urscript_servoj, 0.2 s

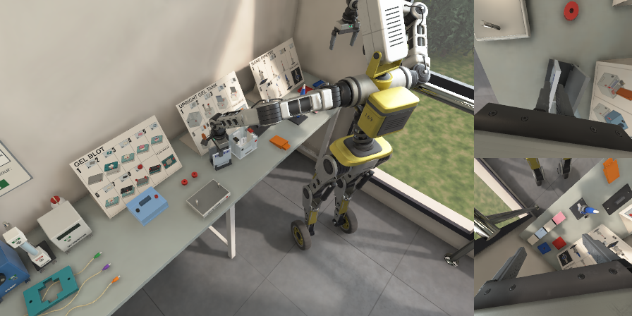R joints 126 24 -96 92 -57 98 -112, 398 -68 436, 0 0 -100, 0 100 0, 110. L joints 54 106 -92 79 109 -56 -114, 195 661 102, 1 0 -100, 99 16 1, 13. Torso joints 478. Base. Camera -739 905 1163, 62 -22 -75, -34 -94 0
servoj([2.2063, 0.4211, -1.6839, 1.6049, -0.9868, 1.7027, -1.9513]) # right
rq_move(0) # right
servoj([0.9383, 1.8434, -1.6114, 1.3780, 1.9077, -0.9710, -1.9824]) # left
rq_move(226) # left
set_torso([0.478])
set_base([0.000, 0.000, 0.0000])

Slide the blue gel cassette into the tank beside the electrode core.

servoj([0.9379, 1.8438, -1.6108, 1.3783, 1.9061, -0.9702, -1.9808]) # left
rq_move(255) # left
